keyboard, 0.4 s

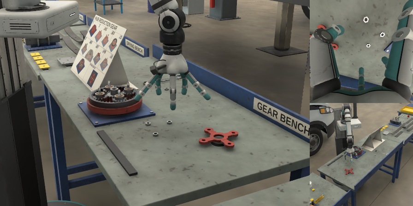R 48 468 1237, 0 100 0, 0 0 100, 128, tips 0 -73 146, 111 -36 130, 42 58 147, -42 58 147, -111 -36 131. Base. Camera 584, -1 37 93, 100 2 0

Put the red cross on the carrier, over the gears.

> d71 f24 s51 q14 x18 thumb 0 4 0 middle -3 -4 0 ring 2 -3 0
